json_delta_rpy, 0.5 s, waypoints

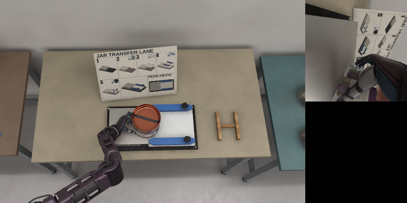R 339 -660 72, -31 -75 -59, 92 -38 0, 78, tips 13 -6 105, 20 84 105, 5 85 105, -8 34 55, -18 33 50. Base. Camera -130 -484 1608, 32 -19 -93, -46 -89 3

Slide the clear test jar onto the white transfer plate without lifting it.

{"arm": {"position": {"x": -32.0, "y": -66.2, "z": 0.2}, "rotation": {"roll": -0.2, "pitch": -0.1, "yaw": 0.0}, "thumb": {"thumb_x": 0.0, "thumb_y": 0.7, "thumb_z": 0.3}, "index": {"index_x": 0.0, "index_y": 0.2, "index_z": 0.0}, "middle": {"middle_x": 0.7, "middle_y": -0.8, "middle_z": 0.4}, "little": {"little_x": 0.4, "little_y": 0.0, "little_z": -0.7}}, "base": {"forward": 0.1, "left": -0.1, "turn_left": 0.0}}
